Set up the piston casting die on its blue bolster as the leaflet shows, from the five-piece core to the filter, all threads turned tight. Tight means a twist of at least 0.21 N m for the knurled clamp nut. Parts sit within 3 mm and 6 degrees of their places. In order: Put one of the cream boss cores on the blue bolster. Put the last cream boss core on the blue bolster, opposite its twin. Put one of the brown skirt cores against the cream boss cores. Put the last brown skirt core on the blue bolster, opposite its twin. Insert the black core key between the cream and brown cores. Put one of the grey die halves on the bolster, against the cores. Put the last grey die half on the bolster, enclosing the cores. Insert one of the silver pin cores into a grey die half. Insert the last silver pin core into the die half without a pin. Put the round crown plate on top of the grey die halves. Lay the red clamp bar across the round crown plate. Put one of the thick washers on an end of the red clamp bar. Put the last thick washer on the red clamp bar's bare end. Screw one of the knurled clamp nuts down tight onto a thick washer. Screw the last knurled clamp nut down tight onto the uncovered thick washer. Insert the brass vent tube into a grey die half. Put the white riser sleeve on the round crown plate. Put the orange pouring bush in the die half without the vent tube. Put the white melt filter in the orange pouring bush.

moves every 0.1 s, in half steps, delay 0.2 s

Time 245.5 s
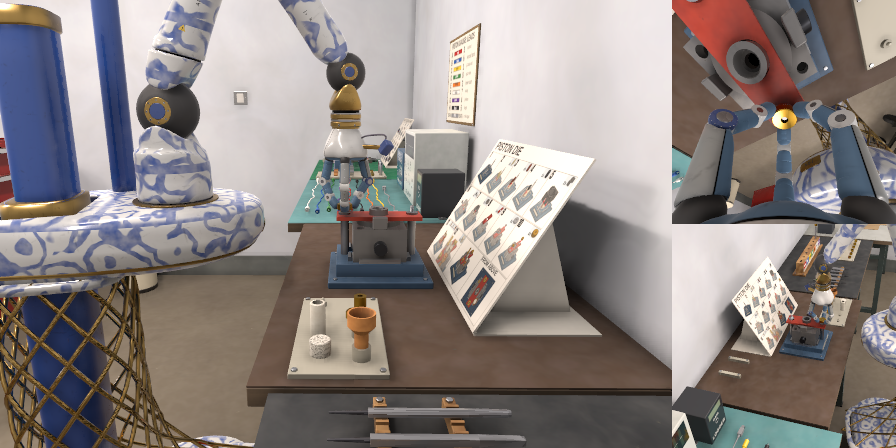C514 R505547486499600500412499453026t500480646i518511647m481511647e454422477

R499498502500472500500t500497500i502501499m498501499
R500500500501456498500i501500499
R500500500501426498500
R499500502500398500500
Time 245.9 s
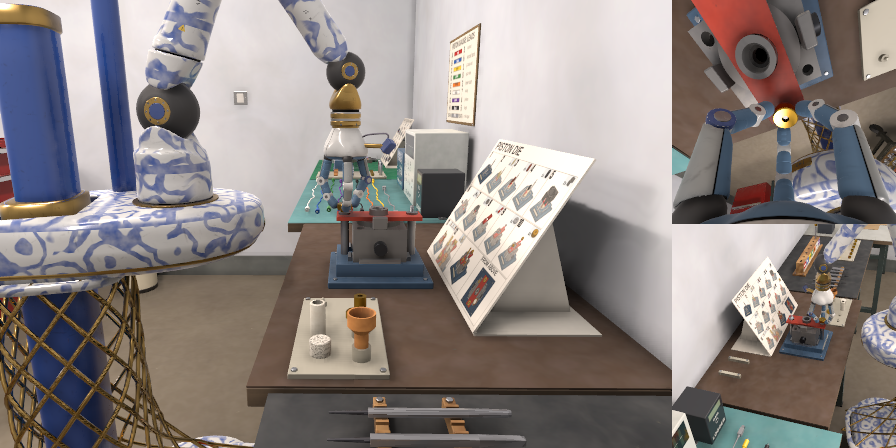C514 R505546487499600500423500436031t500478646i520512647m479512647e454422477

R499500502500384500500i501500500
R500500500500382500500
R498500499500380500500t500499500
R497500500500380500500e503502479
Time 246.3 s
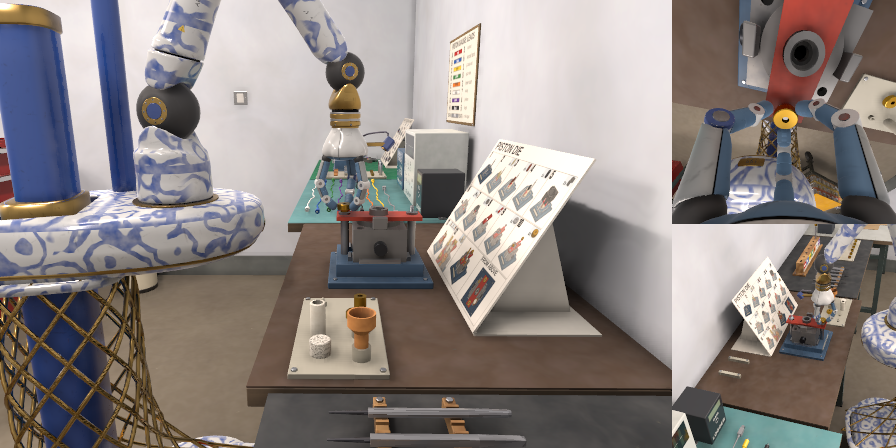C514 R505546487500600500492500400032t500477646i521512646m478513646e454422474

R497500500500382500500
R498498499500382500500t500499500
R500498500500382500500
R500500500500382500500
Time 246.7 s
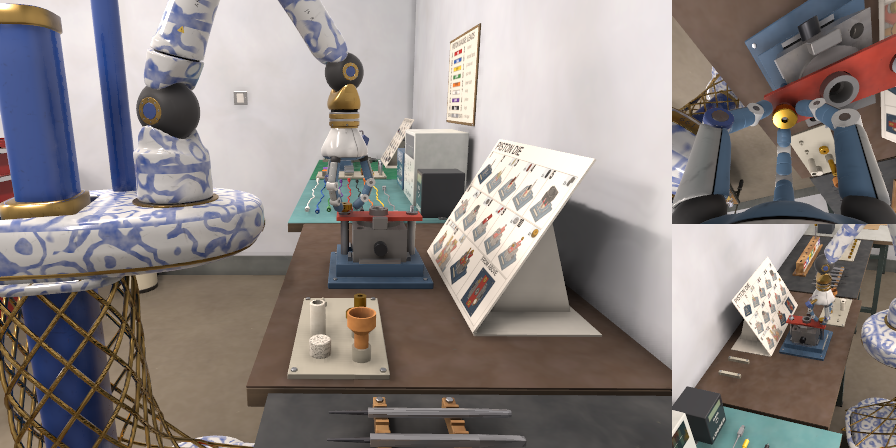C514 R504546487500600499571500430032t500476646i521512647m478513646e455423470

R498500499500382500500e506506471
R498500499499382502500
R500500497499382502500
R501500498500382500500
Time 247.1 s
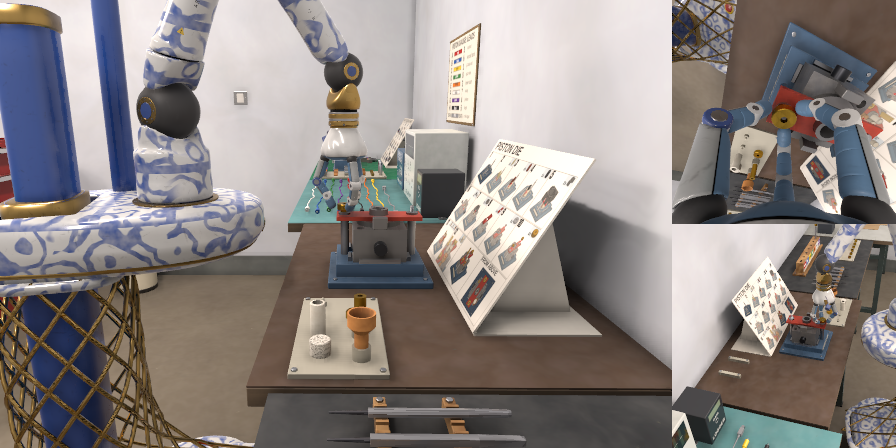C514 R504546486500600499600500509033t500476646i521512647m478513646e455423465

R501500498502382501500
R498500499500382500500e507514461
R500500500500382500500
R501500498500382500500
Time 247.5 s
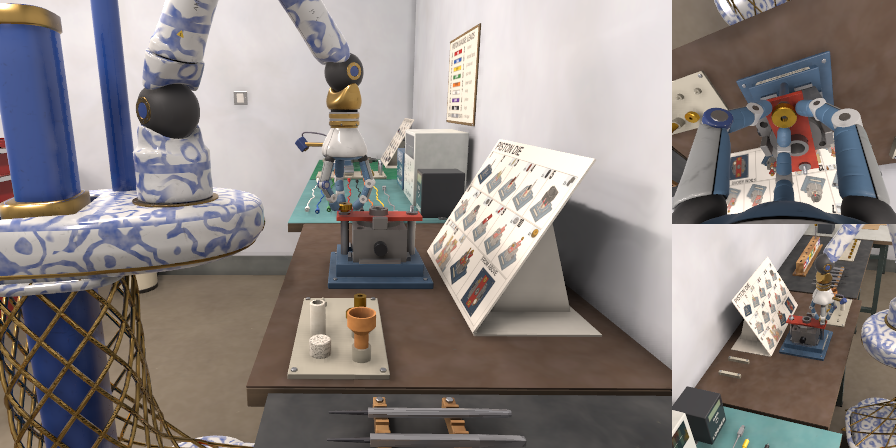C514 R504546486500600499558501582033t500476646i521512647m478513646e457425458

R501500498500382500500
R501500498500382500500
R500500500499382502500e513528448
R502500501500382500500
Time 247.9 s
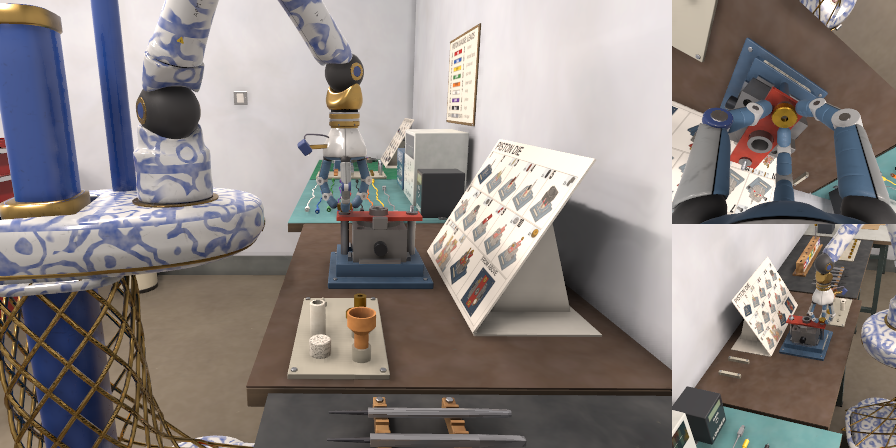C514 R505546486500600499475501597033t500476646i521512647m478513646e458429449

R503500500500382500500
R500500500500386500500
R502500501500402500500e514536454
R502500501500422500500
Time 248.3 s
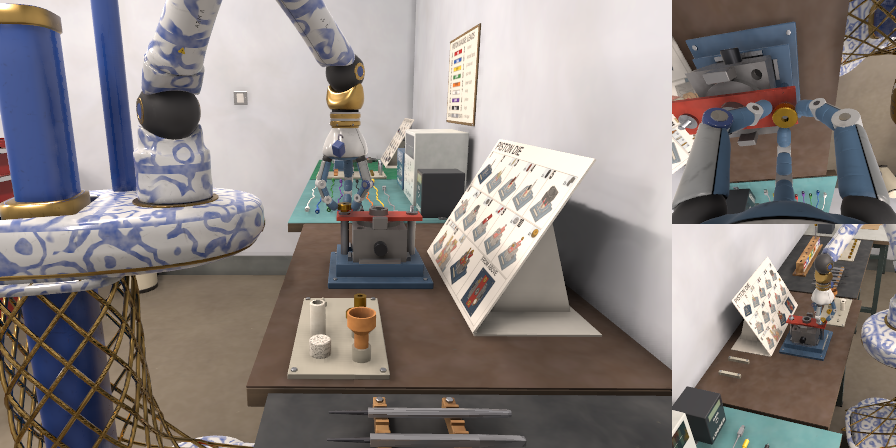C514 R505546486500600499411501545033t500476646i521512647m478513646e461436438

R500500500500456500500
hold
hold
hold
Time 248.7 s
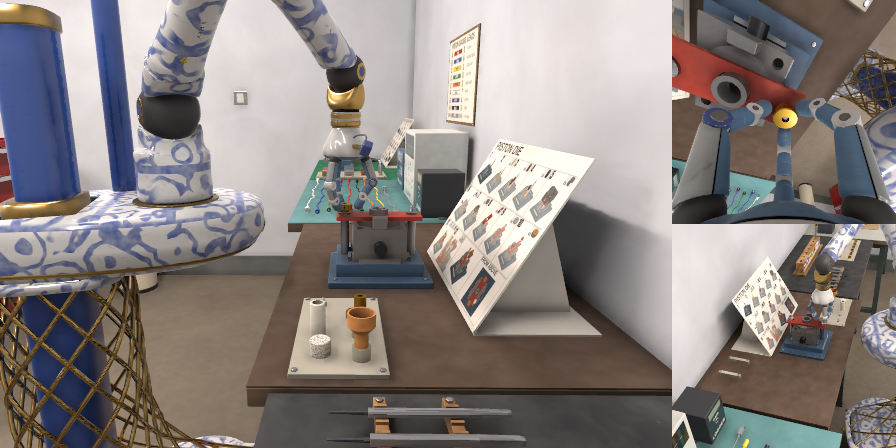C514 R505546486500600499400501510033t500476646i521512647m478513646e463440433

R500500500500504500500t500504500i496498500m504498500
R500500500500508500500
R500500500500512500500t500504500i496497500m504498500
R500502500500516500500t500504500i500500499m500499500
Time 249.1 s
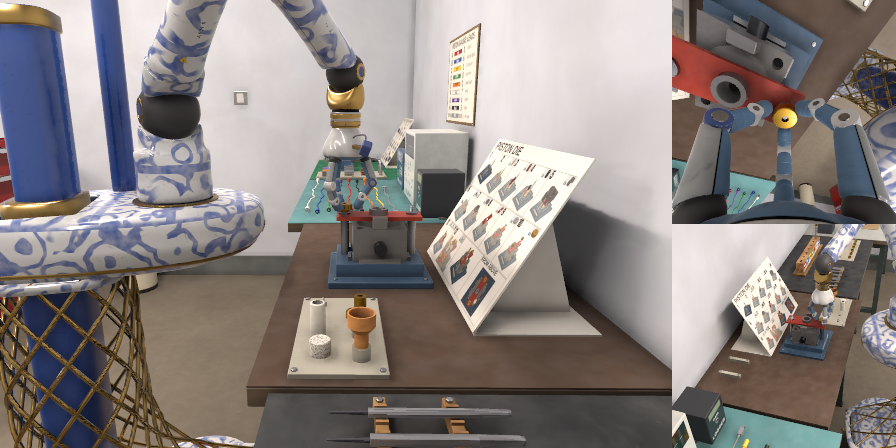C514 R505546486500600499401501513028t500478646i519511647m480512647e462440433

R500502500500528500500t500504501
R500502500500544500500t500501500i496499499m503498499
R498500499500576500500t500503498i491496497m508495497
R497500497500604500500t500505497i489495497m510495496
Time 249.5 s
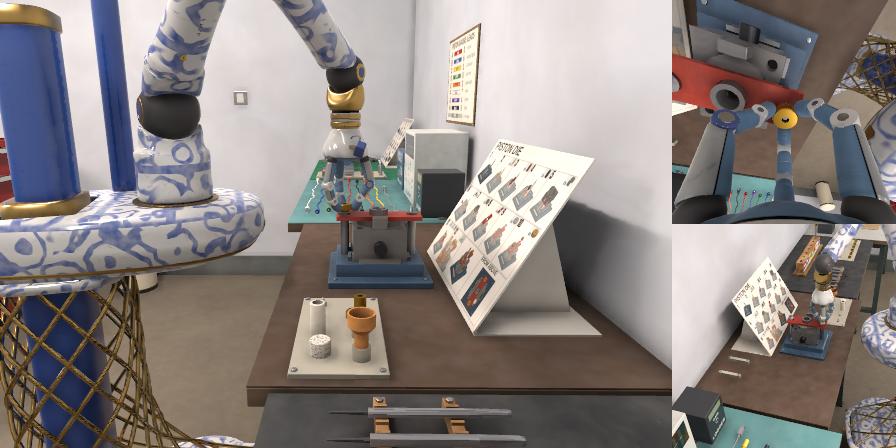C514 R505546486500600499405501533027t500481647i520511646m480512647e462438436

R498500499500616500500t500506497i490495496e486466549
R498500499500620500500t500507497i490495496m511495495
R497500500500620500500i488495495m512494495
R499498502500620500500t500508497
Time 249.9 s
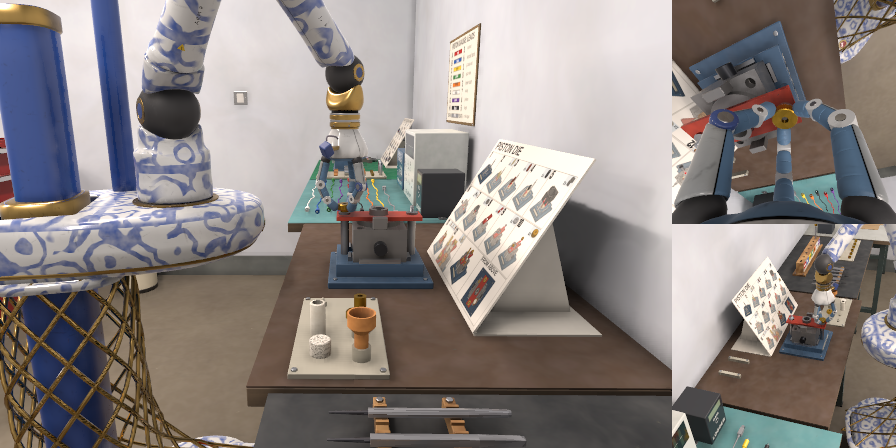C514 R505547485500600499458501591025t500481646i518510647m481511647e459431446

R499498502500618500500e490480545
R499498502500618500500
R499500502500620500500t500508496
R499500502500620500500
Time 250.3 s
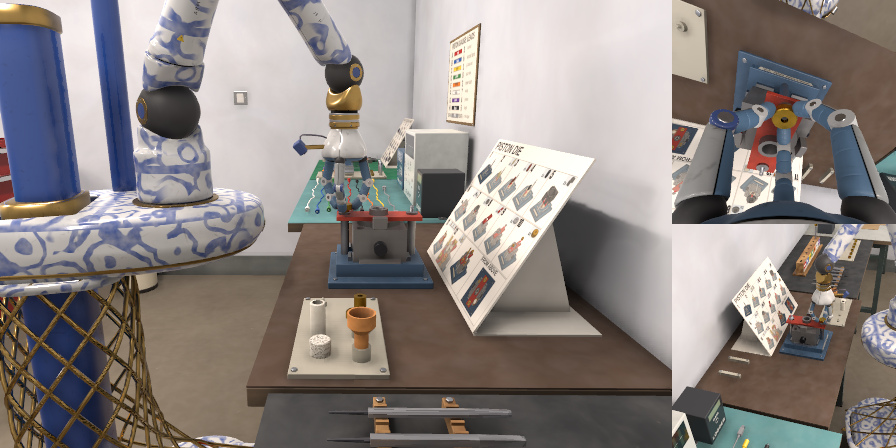C514 R504547486500600499542501591024t500481646i518510647m481510647e457426456

R500498503500618500500e495492530
R502498501500618500500
R502498501500620500500
R502498501500620500500
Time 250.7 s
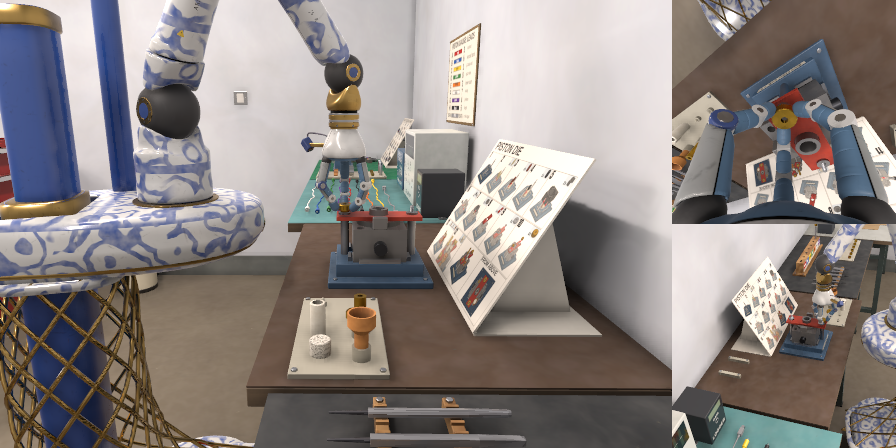C514 R504547486500600499597501526024t500481646i518510646m481510647e456424464

R502498501500620500500
R502498501500620500500
R502498501500618500500m513495494e498498517
R502498501500618500500
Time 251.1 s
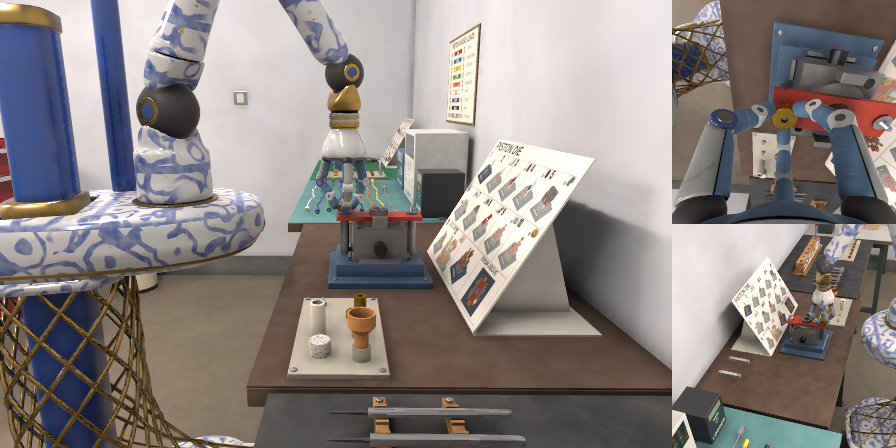C514 R504547486499600500582500442024t500481646i518510646m481510647e455423470

R502498501500618500500
R502498501498620499500
R503498500498620499500
R501498498500618500500
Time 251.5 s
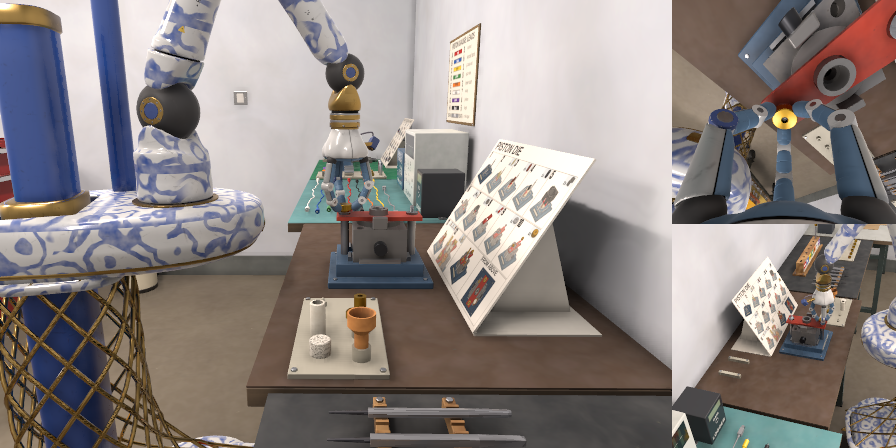C514 R505547487499600500508500400024t500481646i518510647m482511647e455422474

R501498498500620500500e498498509
R501498498500616500500
R501498498500600500500
R500498500500578500500
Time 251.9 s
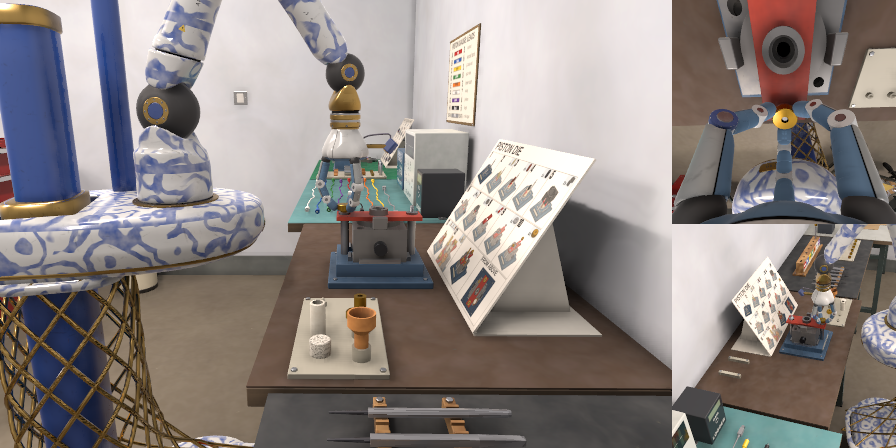C514 R505547487499600500430499429024t500481646i518510647m482511647e455422476

R500498500500546500500
hold
hold
hold
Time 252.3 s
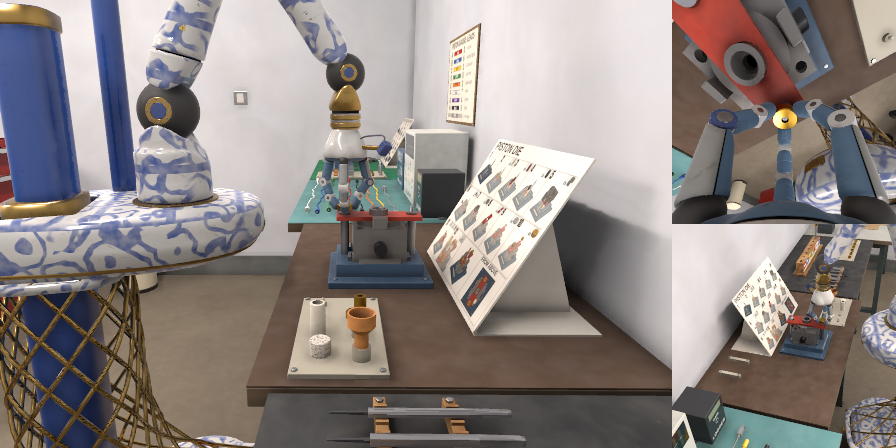C514 R505547487499600500408499460024t500481646i518510647m482511647e455422478

R500498500500496500500t500504499i494497498m506497498
R500498500500494500500t500499500i499500500m501500500
R500498500500490500500i501500500m499501500
R501498498500484500500t500498500i501501500m499501500
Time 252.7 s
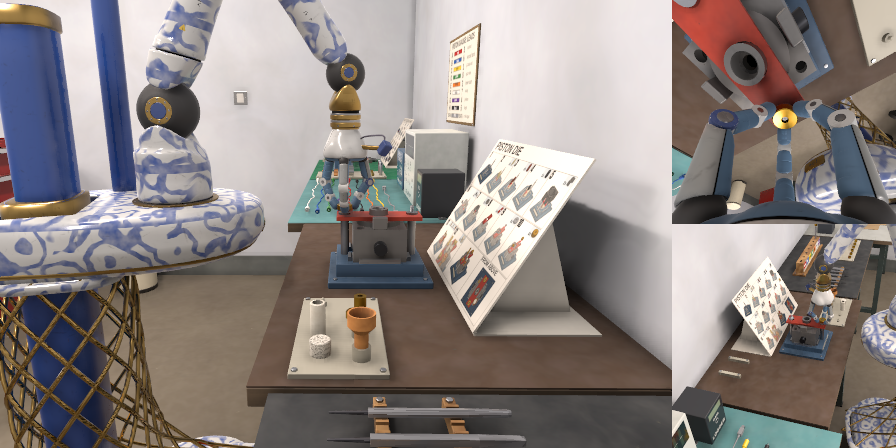C514 R505547487499600500410499457026t500480646i518510647m481511647e455422478

R501498498500472500500t500498500i502501500m499501500
R500500500500456500500m499501500
R500500500500428500500m499501499
R499500502500402500500
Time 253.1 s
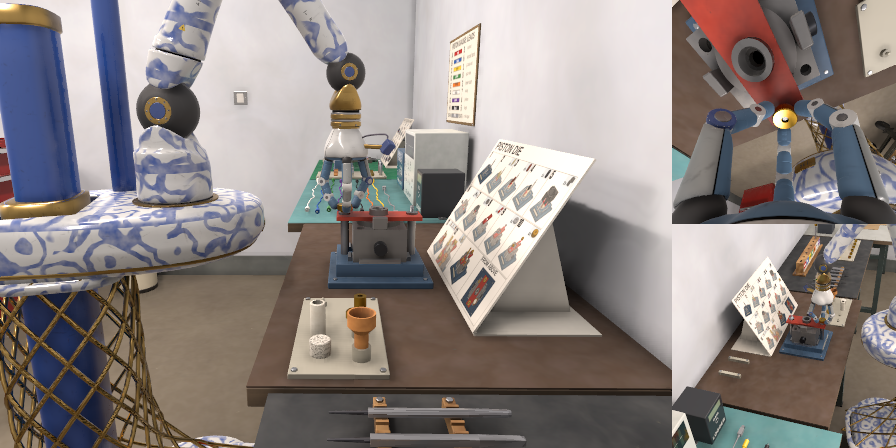C514 R505547486499600500420499440030t500478646i520511647m479512647e454422477

R499500502500390500500
R499500502500388500500t500499500i501500499
R498500499500388500500m500499500
R498500499500388500500t500498500e501502477
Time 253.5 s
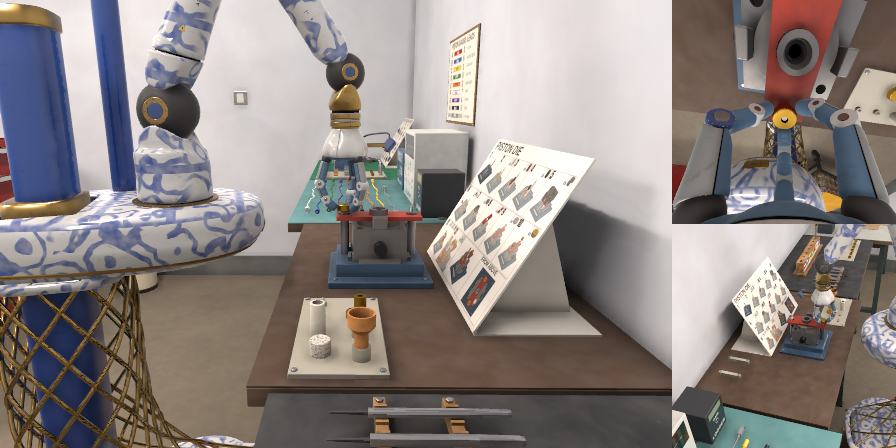C514 R505547487499600499483499401032t500477646i521512647m479513646e455422475

R499498502500388500500i500501500
R500498500500388500500
R498500499500388500500
R498500499502388501500
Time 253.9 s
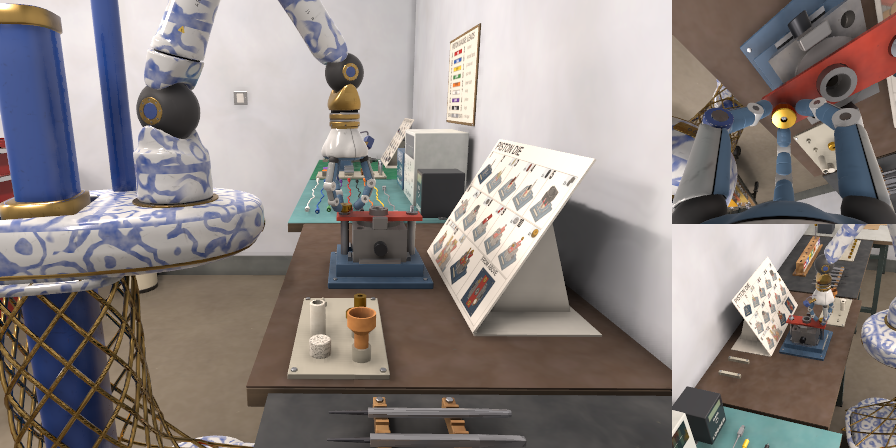C514 R505546487500600499561499421033t500476646i521512646m479512646e455423471

R498500499500388503500
R500500500499388502500e505506473
R500500500500388500500
R500500497500388500500
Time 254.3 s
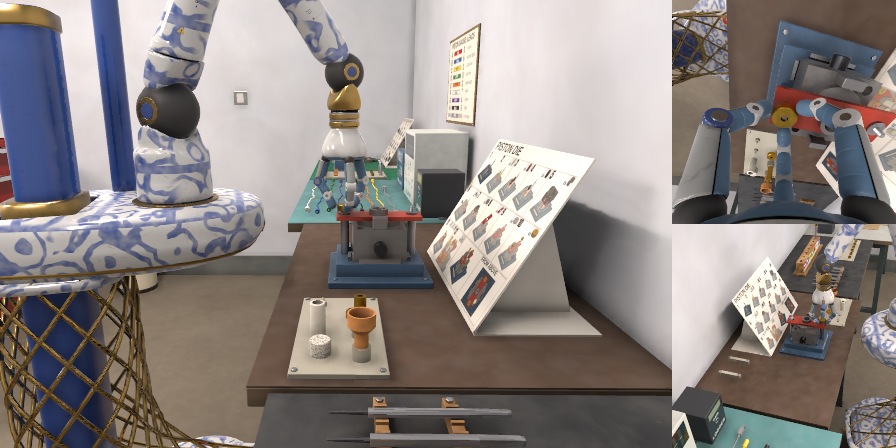C514 R504547486499600499600500491033t500476646i521512646m479512646e455423466

R498500499500388500500
R500500500500388500500
R501500498500388500500
R501500498500388500500e510514458
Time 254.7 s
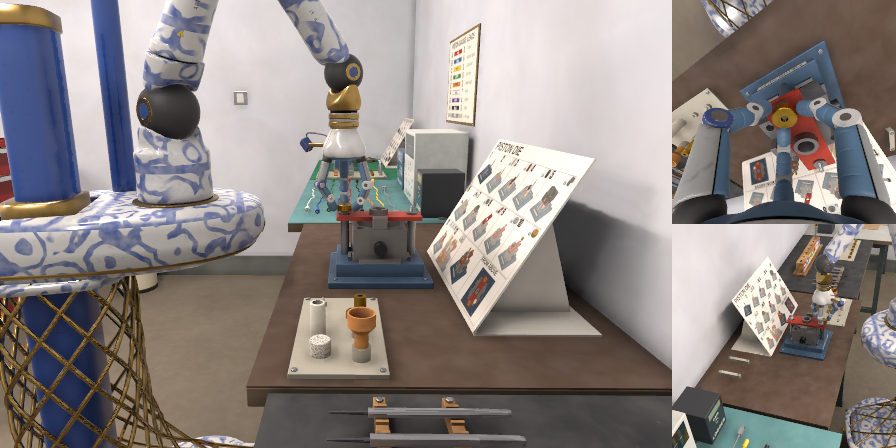C514 R504547486500600499575501566033t500476646i521512646m479512646e456425461

R500500500499388502500
R501500498499388502500
R500500500500388500500
R500500500500388500500
